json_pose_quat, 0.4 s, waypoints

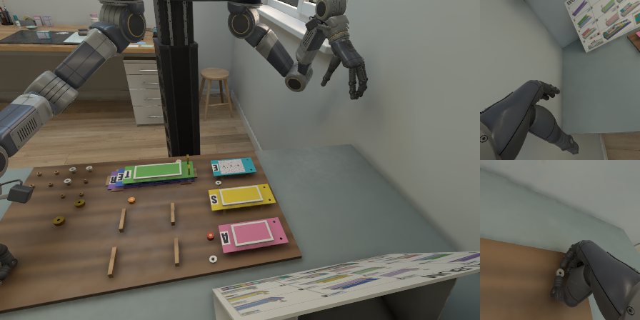R 617 -571 807, 8 11 -99, 79 -61 0, 8, tips 17 30 106, 18 64 107, 6 43 74, -10 40 66, -21 39 60. L 495 336 1033, 4 1 -100, -99 -10 -4, 96, tips 15 12 123, 21 -106 124, 4 -106 125, -13 -107 122, -28 -104 102. Base. Camera 1000 -305 1311, -67 41 -62, 47 88 8
{"right": {"position": [0.617, -0.571, 0.807], "rotation": [0.032, -0.896, -0.438, -0.062], "gripper": 0.008, "thumb": [0.017, 0.030, 0.106], "index": [0.018, 0.064, 0.107], "middle": [0.006, 0.043, 0.074], "ring": [-0.010, 0.040, 0.066], "little": [-0.021, 0.039, 0.060]}, "left": {"position": [0.495, 0.336, 1.033], "rotation": [0.016, -0.743, 0.669, -0.011], "gripper": 0.096, "thumb": [0.015, 0.012, 0.123], "index": [0.021, -0.106, 0.124], "middle": [0.004, -0.106, 0.125], "ring": [-0.013, -0.107, 0.122], "little": [-0.028, -0.104, 0.102]}, "base": [0.000, 0.000, 0.000]}

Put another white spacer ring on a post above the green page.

{"right": {"position": [0.617, -0.571, 0.805], "rotation": [0.033, -0.897, -0.437, -0.061], "gripper": 0.001, "thumb": [0.017, 0.035, 0.106], "index": [0.018, 0.056, 0.108], "middle": [0.006, 0.044, 0.074], "ring": [-0.010, 0.040, 0.067], "little": [-0.021, 0.039, 0.059]}}
